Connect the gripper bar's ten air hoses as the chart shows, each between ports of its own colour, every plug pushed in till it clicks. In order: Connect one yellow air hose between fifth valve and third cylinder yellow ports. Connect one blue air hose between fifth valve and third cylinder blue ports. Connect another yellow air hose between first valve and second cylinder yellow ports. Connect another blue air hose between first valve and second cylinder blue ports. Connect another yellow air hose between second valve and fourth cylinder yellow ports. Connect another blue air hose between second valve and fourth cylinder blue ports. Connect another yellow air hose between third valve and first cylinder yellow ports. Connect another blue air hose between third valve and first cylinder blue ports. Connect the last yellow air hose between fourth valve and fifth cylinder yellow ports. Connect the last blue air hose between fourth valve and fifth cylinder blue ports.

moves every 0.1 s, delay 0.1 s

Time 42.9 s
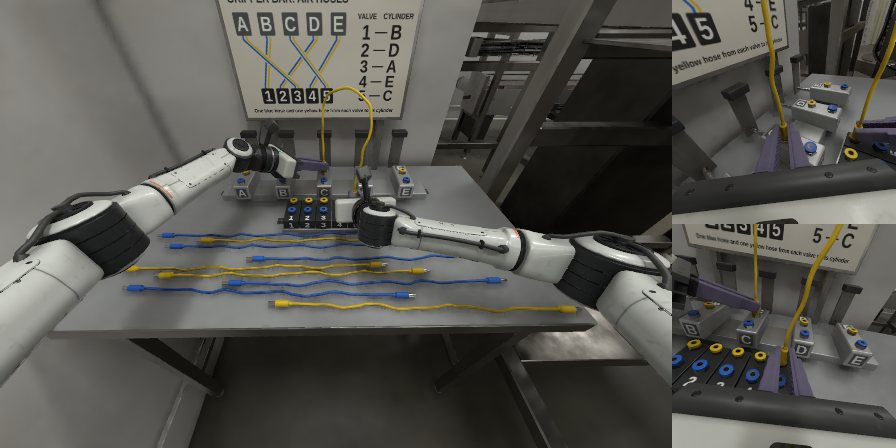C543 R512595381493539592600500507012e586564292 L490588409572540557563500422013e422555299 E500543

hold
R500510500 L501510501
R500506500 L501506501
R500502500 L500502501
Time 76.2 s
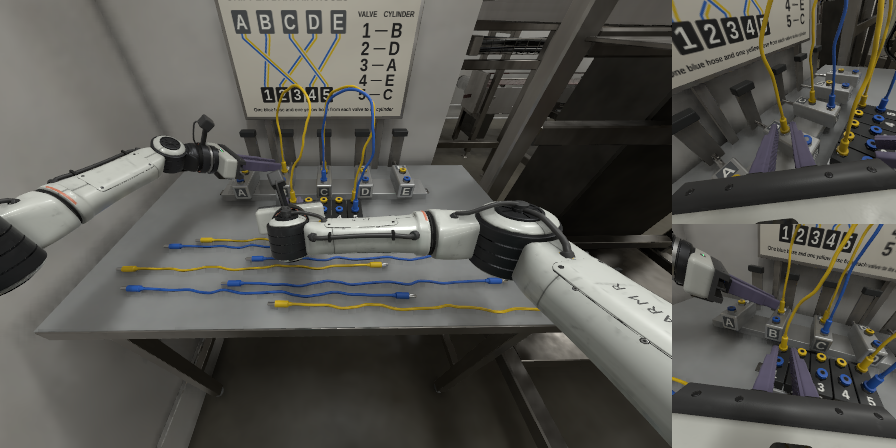C544 R471592365484543589598500518021e558554299 L452584402567543560567500426022e394550286 E500543

R516496473489493496500 L482497476494505508500
R519497480485490494500 L482498473492507511500
R521498486482488493500 L482500471490508513500
R521498488480487492500e519489498 L481500470489509515500e498475499
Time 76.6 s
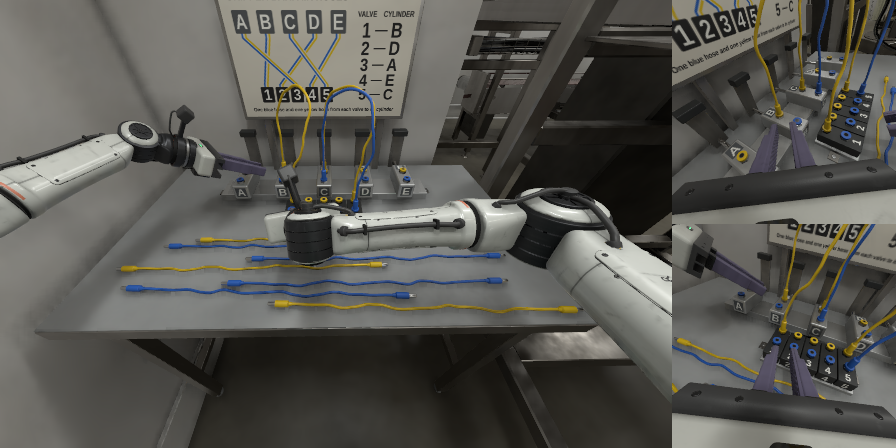C543 R477590354478556580596497528021e567550299 L445583392565555552562502421022e388544283 E500543

R522498488479486492500e527478496 L480500470488509516500
R523499487480485492500 L480501471489509516500
R523499486483484490500 L482503472490509516500
R523502484485483489500 L482506474490508517500
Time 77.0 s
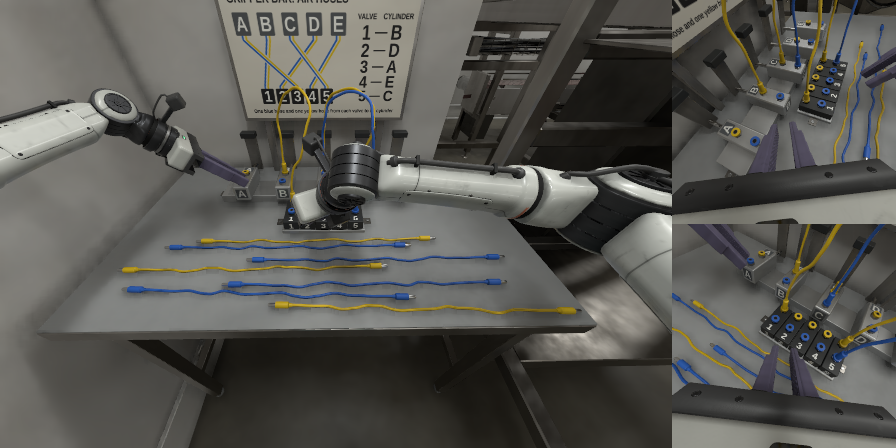C543 R488591348472582551586497551021e581541297 L435584377553579531549501413022e388533282 E500543

R524502483486483488500 L482506476491508517500
R525502481487482487500 L483507477492508518500
R525503480488481487500 L483508478493508518500
R526505481489481487500 L483508478493508517500
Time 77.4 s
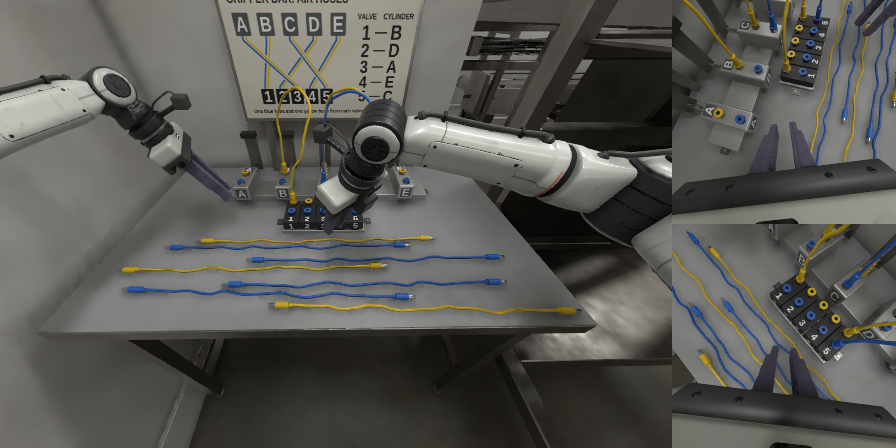C543 R498591341477593529571496571021e583538296 L428587368536592517539502408022e389529283 E500543

R526505482489482486500 L483508478493508517500
R526505487490482485500 L483508479493508518500
R526505493491482484500 L482509480494508519500
R526507503492482483500 L481511482495508519500e505493501
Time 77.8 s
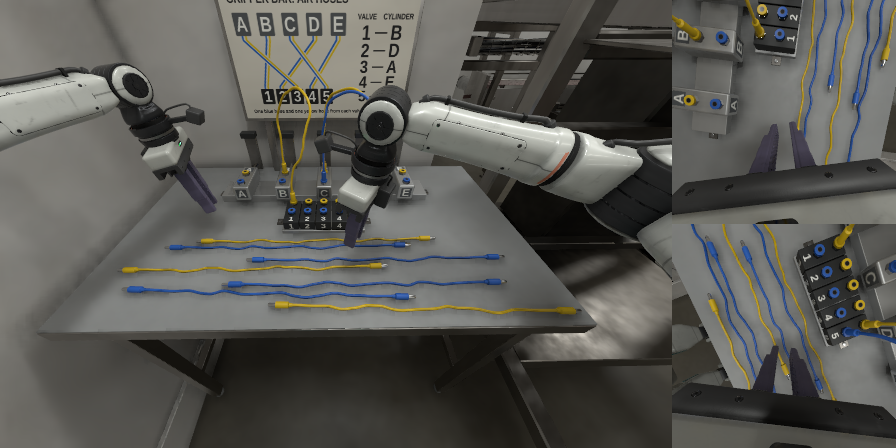C543 R511594333495600506543497590021e581535297 L419591357508600503526501403022e391525283 E500543

R527508512494483482500e477493505 L480512483496509519500e505492501
R527509519495484482500 L480512484496509519500
R527509523497484482500 L481512485497509519500
R524509522498485483500 L483512487497509518500
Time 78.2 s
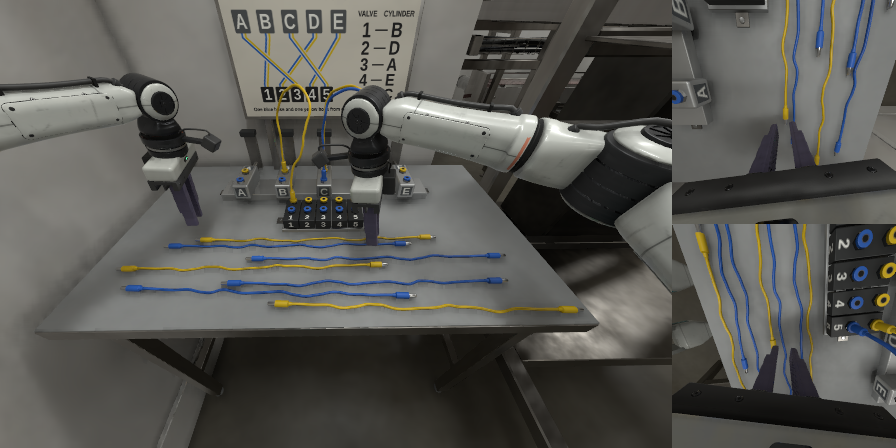C544 R521595338517598498521498598021e573532299 L411594351482598499514501401022e392521283 E500543

R520507519498487485500 L485510489498507515500
R515505513499491489500 L489507492499505510500
R509504508500494493500 L493505495499503506500
R504502504 L497502497499501503500
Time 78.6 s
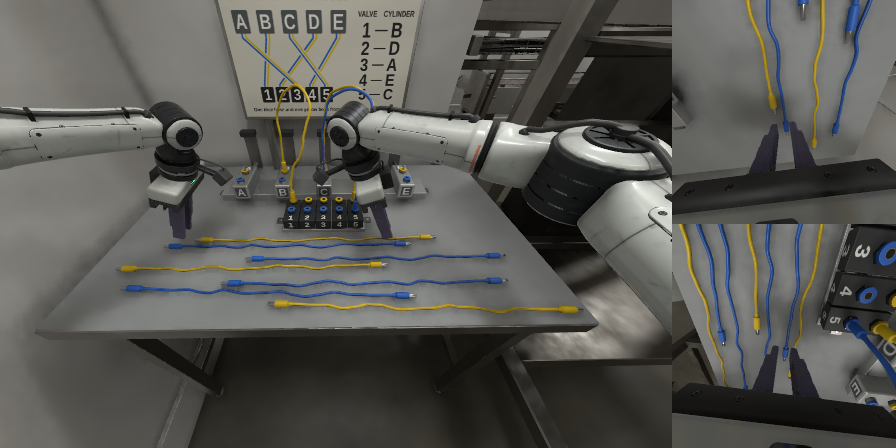C544 R531599346540592500501500600021e563533300 L404599345459591500502501400022e393521284 E500543

hold
hold
R500500501500500500500
hold
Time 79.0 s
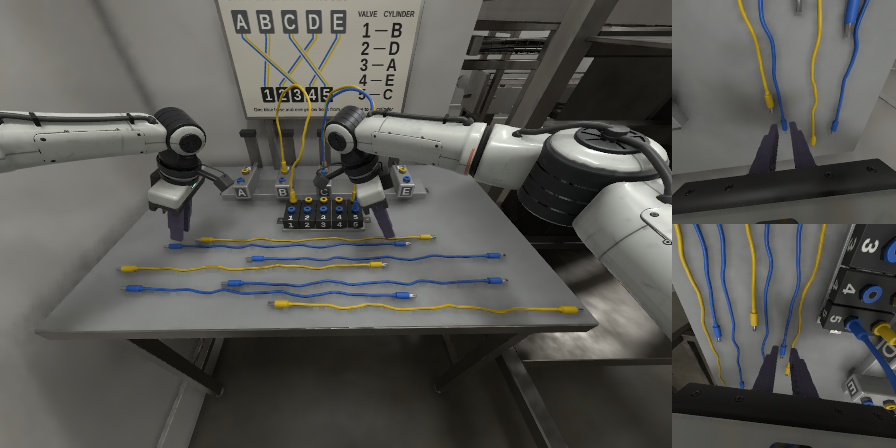C544 R532599347541591501499500600021e563533300 L404599345458591499501500400022e393521284 E500543

R500500500
hold
hold
R504504499 L497504500
R508508499 L493508500500501500500
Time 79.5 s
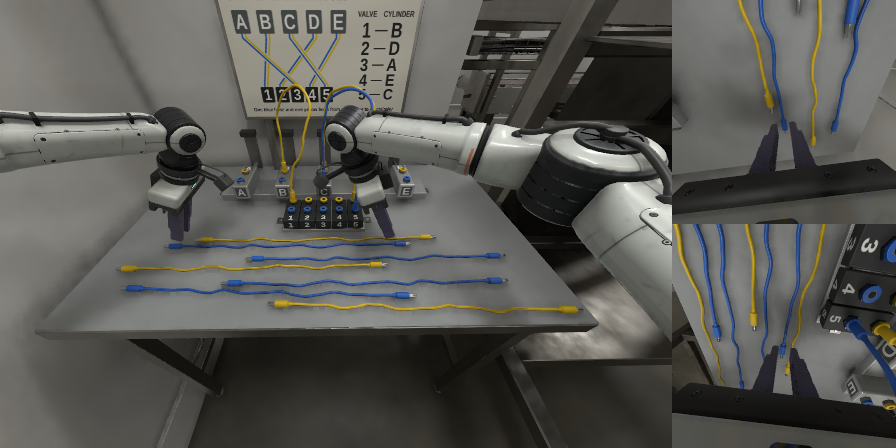C544 R532599347541591501499500600021e563533300 L404599345458591499501500400022e393521284 E500543

R512512498500500499500 L488512500
R515515498 L486514500
R514516498 L487514500
R510514499 L490513500
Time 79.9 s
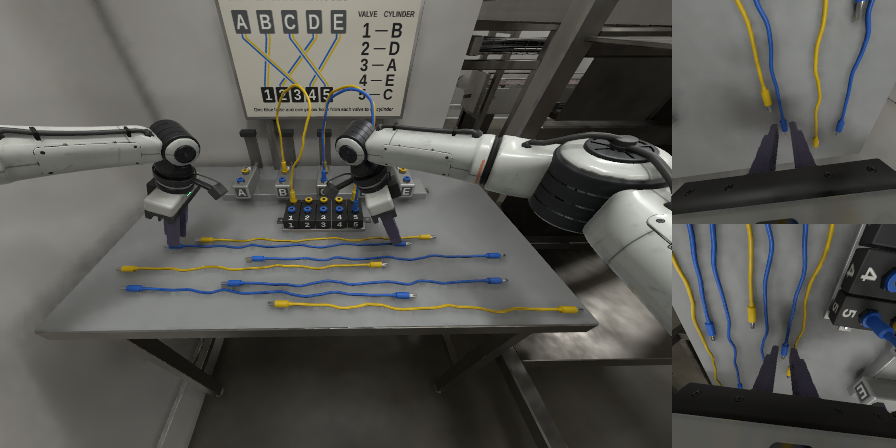C544 R538606346542591501499500600021e569536300 L398606345458591499501500400022e390525283 E500543

R506510500 L493510500
R504507500 L496507500e500499500
R502504498 L498504500
R501502497
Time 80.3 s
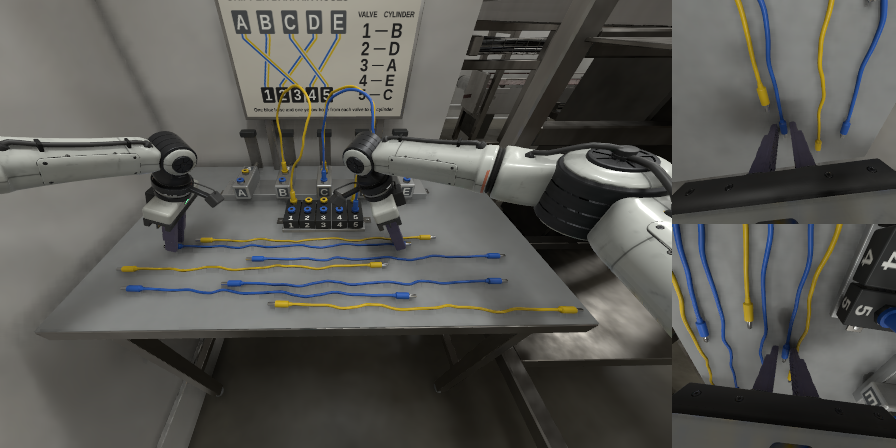C544 R540609346542591501499500600021e570538300 L396609345458591499501500400022e390526282 E500543

R500503498 L500503500
R500504500 L500505500
R500503500
hold
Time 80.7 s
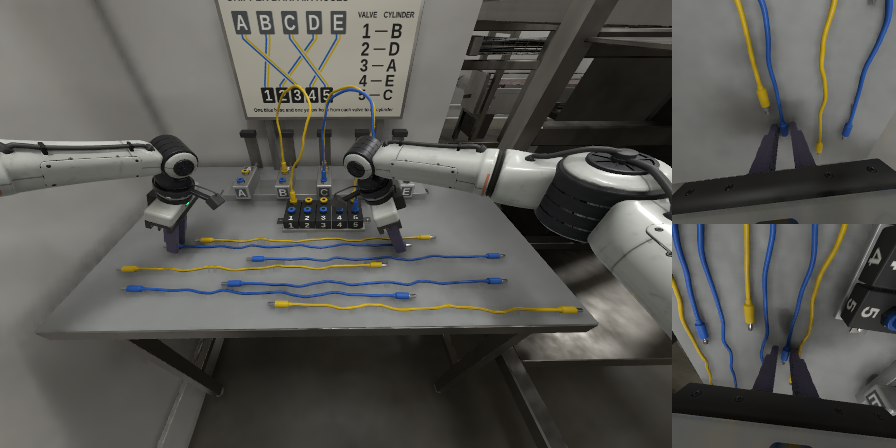C544 R540611345542591501499500600021e571538299 L396611345458591500501500400022e390526283 E500543

R500500500500500500486 L501500500500500501486
hold
L500501500500500500500
hold
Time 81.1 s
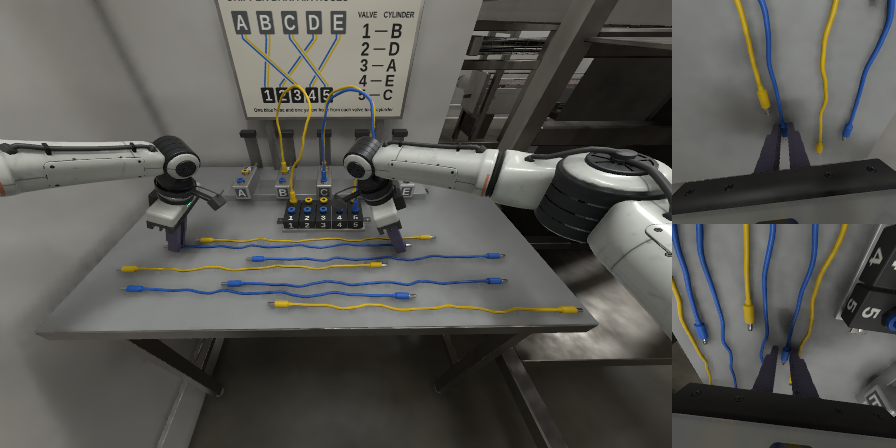C544 R540611345542591501499500600013e571539299 L396611345457590500501500400013e390526283 E500543

hold
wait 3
R499495501500500501500 L500495500500500498500
R499489501500500504500 L500490501500500496500
R498483501501502508500e514488497 L501483503501499492500
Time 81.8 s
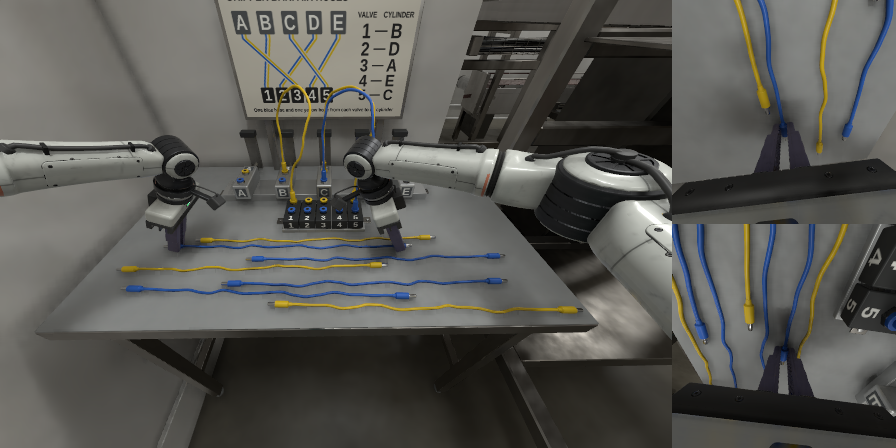C544 R540610345542591501499500600013e571538299 L396610345458591500501500400013e390526282 E500543

R496479501501505512500 L503477504501498488500
R493476500502508515500 L503475505501496485500
R491476499504511518500 L503476507502494482500
R489478499505514519500 L504479508503493480500
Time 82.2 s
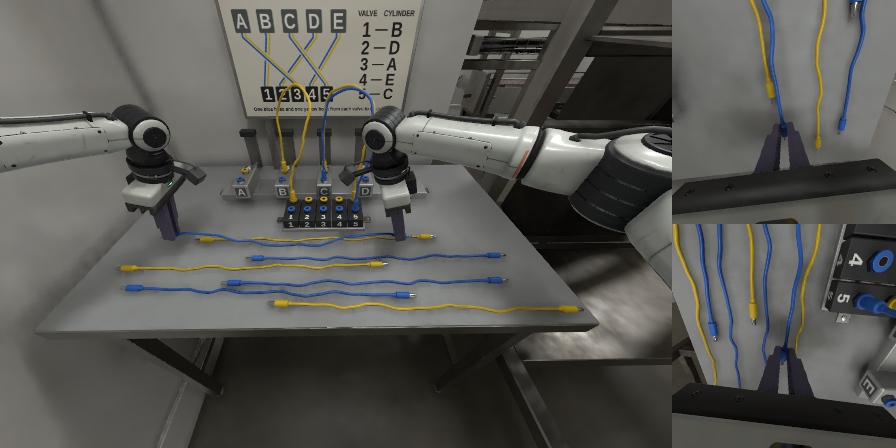C544 R538601345526597501506498600013e579533297 L397600347474597500504501400013e386524278 E500543

R488480498505515520500 L504480508503493480500e491499490
R488481498505515520500 L504481508503492480500
R488481498505516520500 L505481508504492480500
R487482499505516520500 L505483508504492480500
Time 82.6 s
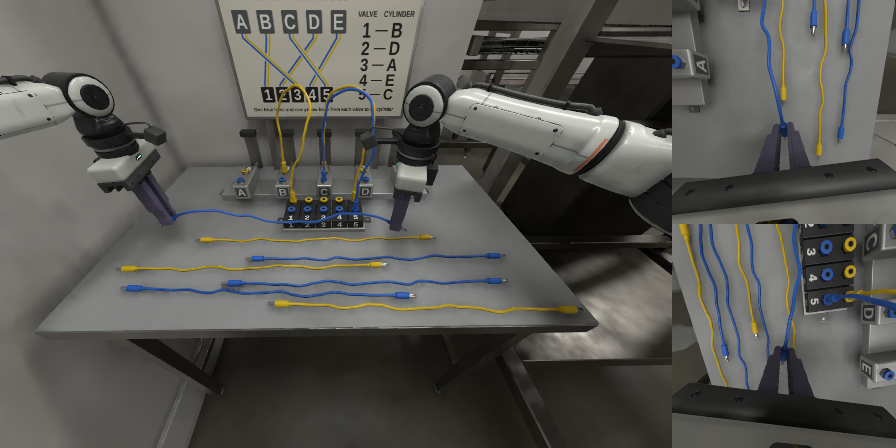C543 R532591345493599508533495594013e596534291 L399590351509600504518502402013e381525274 E500543

R486483500506516519500 L506484510504492480500
R484486501508516518500 L507486513505491481500
R482489503510516517500 L509488516506491482500
R480491505511517515500e516505488 L510490518506491482500
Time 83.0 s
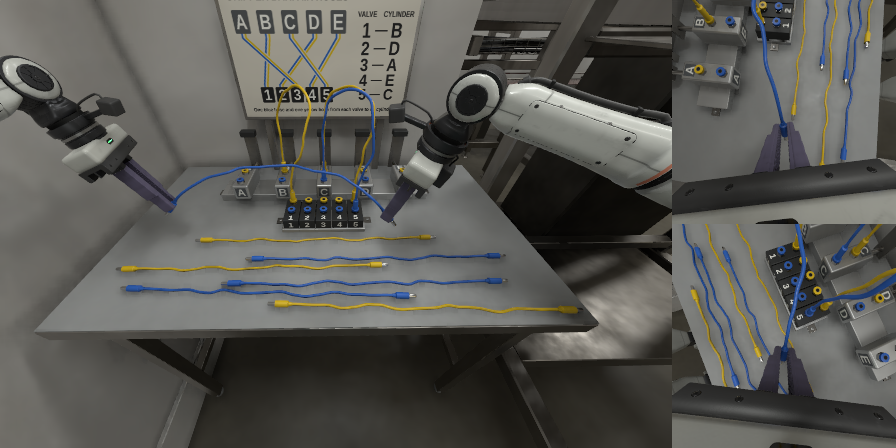C544 R526583345469592524557497582013e606537284 L402583356537592513531501405013e378528272 E500543

R478492507512518514500 L512492520507490483500
R477493508513518513500 L513493521508490483500
R477494507513518513500 L514494520508490483500e493509493
R475495508514518512500 L517495522509490483500
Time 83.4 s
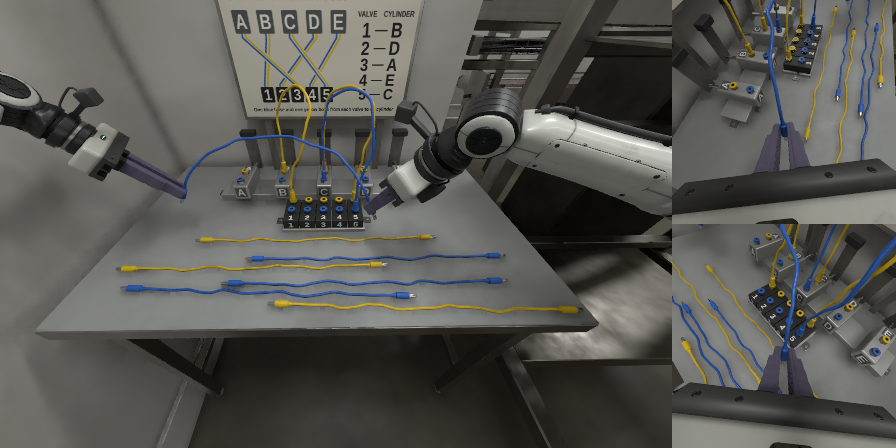C543 R516580348462577551578497563013e609540282 L408580365556577529545501411013e376533270 E500543

R473497510516517511500 L521496523510491483500
R470498512517517510500 L523498523511491484500
R468499512517516509500 L527498523511491485500
R464501511514515507500 L533498521509492487500
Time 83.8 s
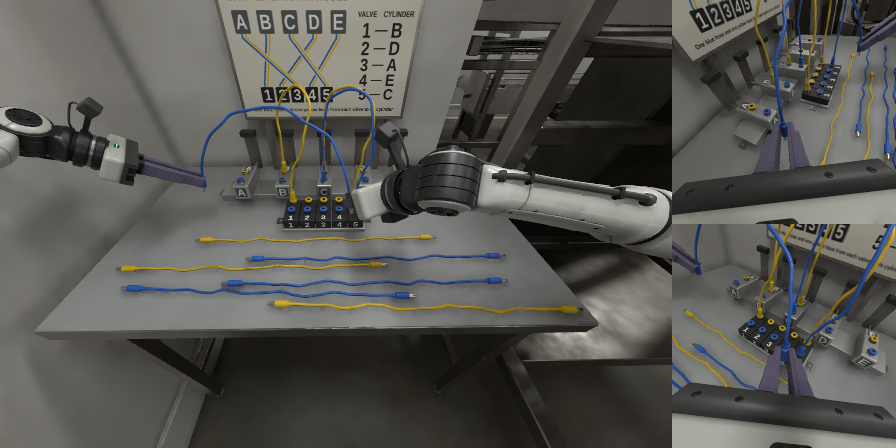C544 R505579352466559573590498543013e601546287 L416579373567558546556501417013e374538267 E500543

R459505509511513505500e441518522 L539498518506493491500
R453508507507510503500 L546498516504495495500
R451510506504508501500 L550498515503497497500
R455512511501506500500 L550500517501498499500
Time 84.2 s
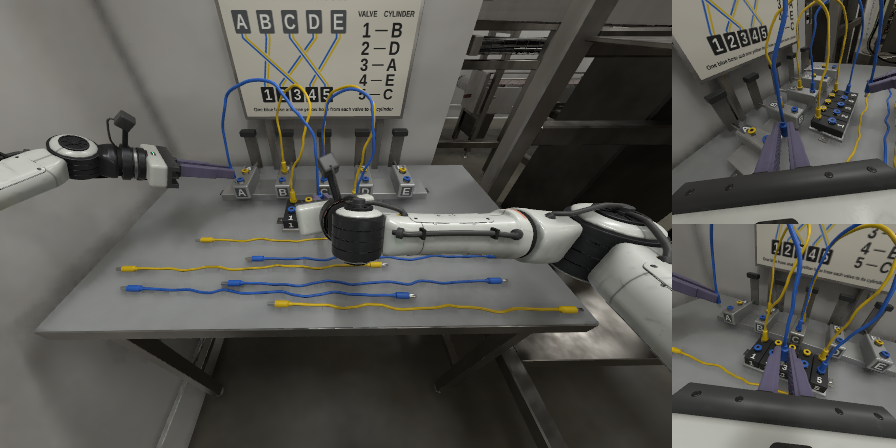C543 R484582356479543588597500523013e569556298 L436577383569543559565500424013e377543270 E500543

R463511517500505500500e453503502 L546501518500498500500
R475508522 L537501519
R485506523 L528502517
R493504520500500500500 L518502513
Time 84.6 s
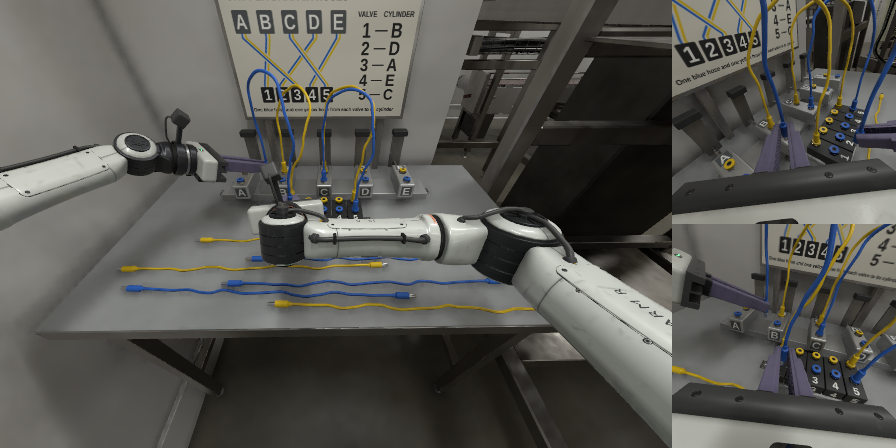C543 R469586364485543589599500517013e554558298 L454578391568542560566500425013e386543280 E500543

R498502514 L511501509
R500500507 L505500504
R501500503
L500500500
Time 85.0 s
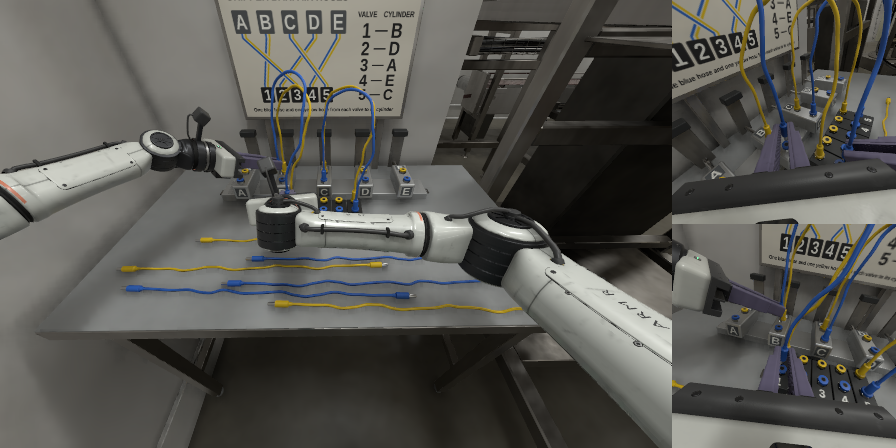C544 R468587369485543589599500516013e552558298 L459579394568542560567500425013e388544283 E500543

hold
hold
hold
hold
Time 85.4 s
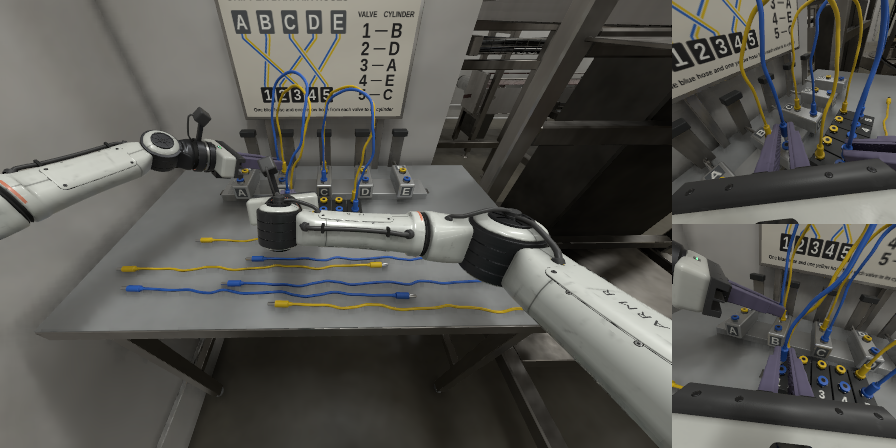C544 R468587369485543589599500516013e552558298 L459579394568542560567500425013e388544283 E500543

hold
hold
hold
hold
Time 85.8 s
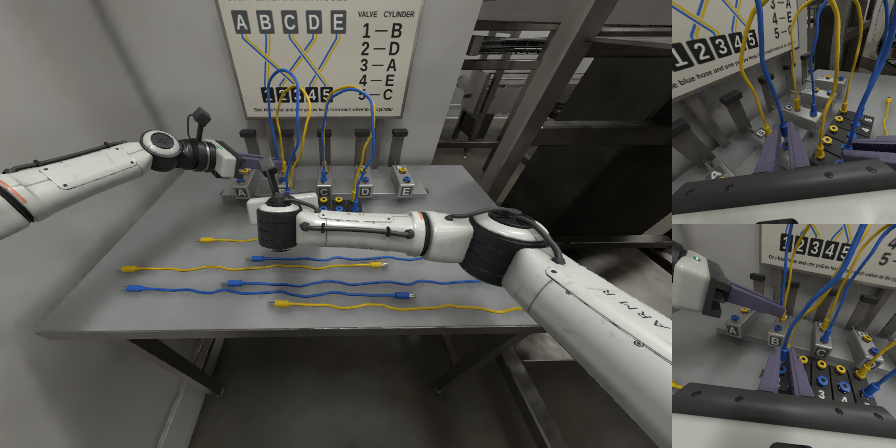C544 R468587369485543589599500516013e553558298 L459579394568542560567500425013e388544283 E500543

hold
hold
hold
hold
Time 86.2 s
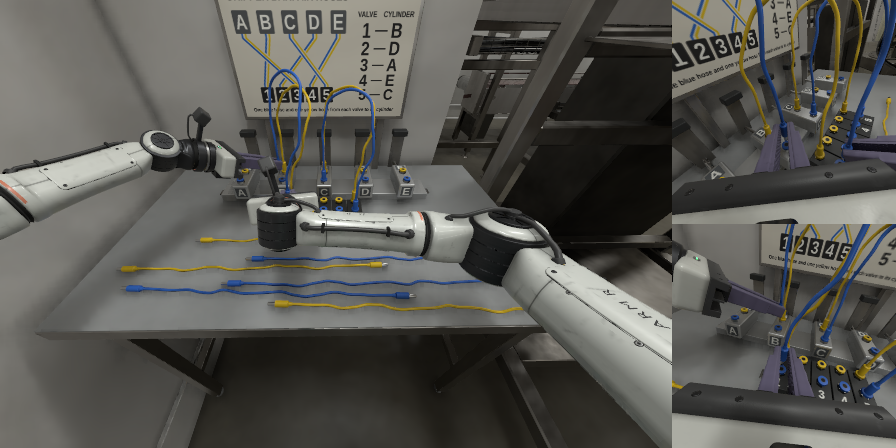C544 R468587369485543589599500516013e553558298 L459579394568542560567500425013e388544283 E500543

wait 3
R500504500 L500503501
R500507501 L500507501
R500510501 L500509501
R500511501 L500510501
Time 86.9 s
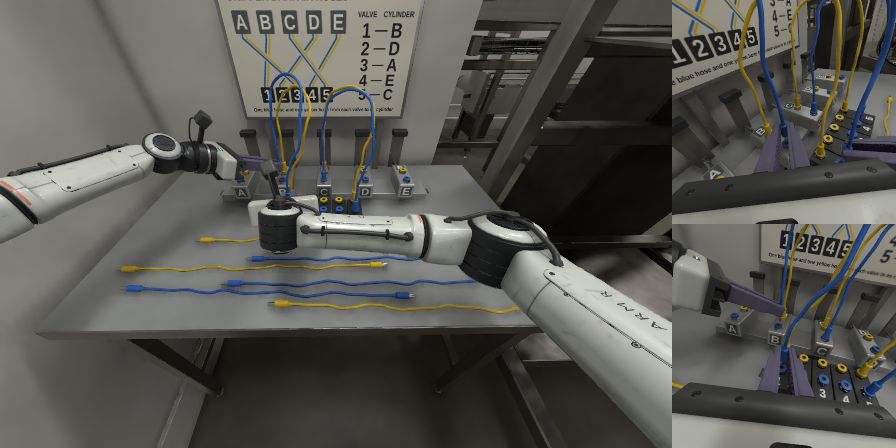C544 R468590369485543589599500517013e552559297 L459581394568542560567500425013e389545283 E500543

R500510501 L500509501
R500508500e500501500 L500508500
R500509500e500500500 L500509500
R500511499 L500512500
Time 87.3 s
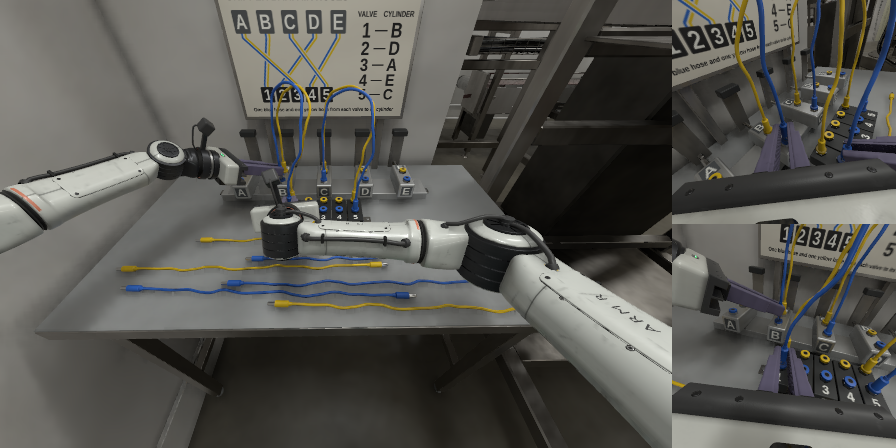C543 R468592370485542590599500516013e552560297 L459584395568542560566500425013e389547283 E500543

R500514499 L500515500
R500515500 L500516500
R500516500 L500517501
R500517500 L500518501
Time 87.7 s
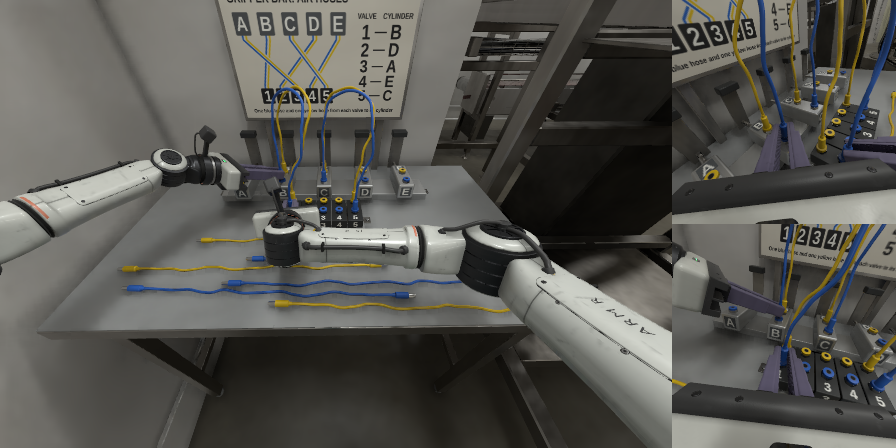C543 R468596370485540590599500516013e552563297 L459587395568540561567501426013e389551284 E500543

R500514500
hold
R500510500 L500510500
R500506500 L500506500
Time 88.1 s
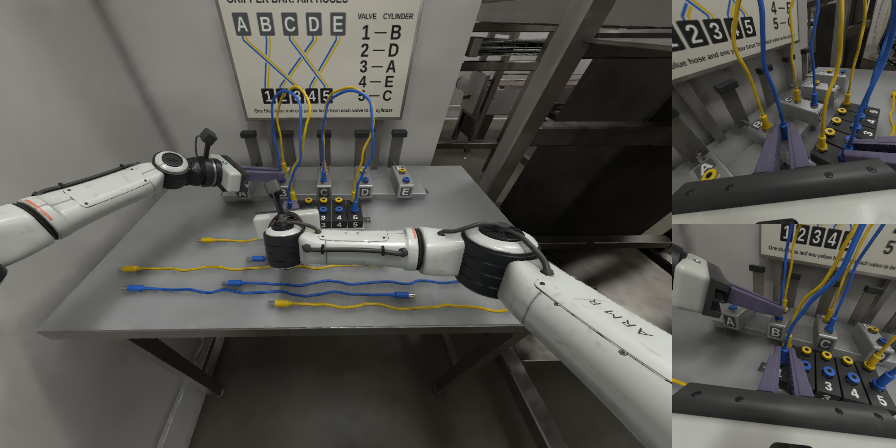C543 R468596370485540590599500516013e552563297 L459587395568540561567501426013e389551283 E500543

R500502500 L500502500
R500498500 L499498500e500491502
L499497500
hold
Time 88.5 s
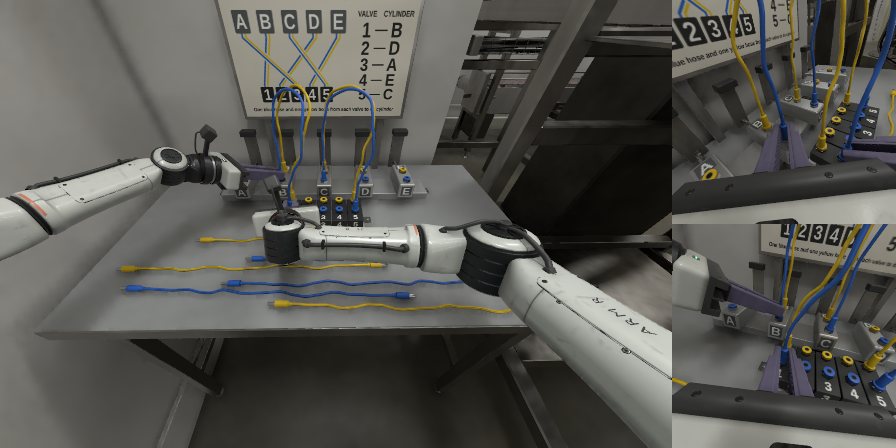C544 R468595369485543589599500517013e552562297 L459587394568542560566500425013e389548283 E500543

R500497499
hold
hold
R500499499 L500499499500500500500
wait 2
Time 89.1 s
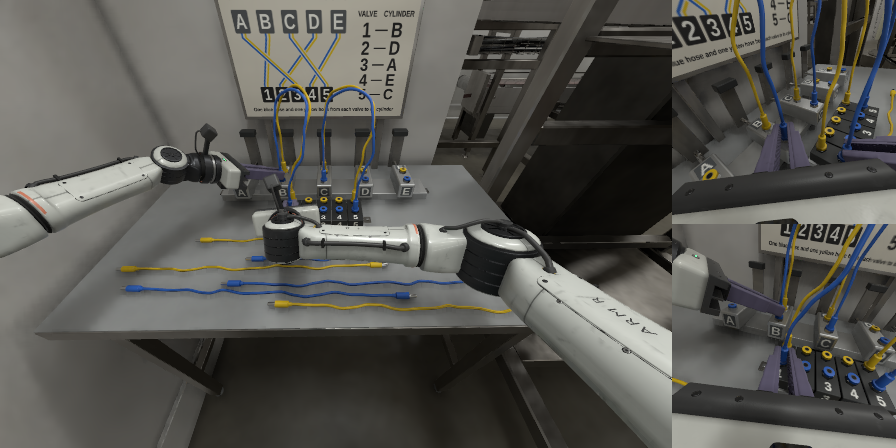C544 R468595369485543589599500516013e552562297 L459587394568543560566500425013e390548283 E500543

hold
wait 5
R500499499500500500515 L500499499500500500514
R500499499500500500509 L500499499500500500509
hold
